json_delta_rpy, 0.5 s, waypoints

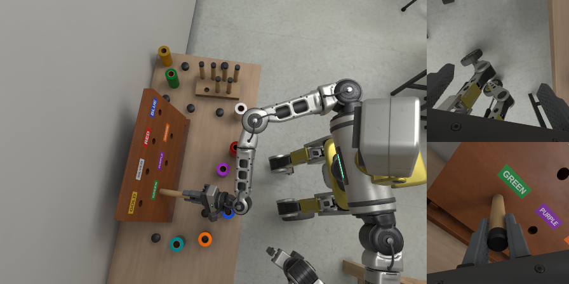R 606 17 164, 91 -28 -31, 8 -60 79, 21. L 298 280 182, 0 0 -100, 73 -68 0, 110. Base. Camera 512 80 1228, -3 -23 -97, -99 13 0

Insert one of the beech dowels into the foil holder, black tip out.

{"right": {"position": {"x": 30.6, "y": -9.3, "z": -10.6}, "rotation": {"roll": 0.1, "pitch": 0.1, "yaw": 0.3}, "grip": 0.09}, "left": {"position": {"x": 1.7, "y": -0.1, "z": -0.4}, "rotation": {"roll": 0.0, "pitch": 0.1, "yaw": 0.0}}, "base": {"forward": 0.1, "left": 0.0, "turn_left": 0.0}}
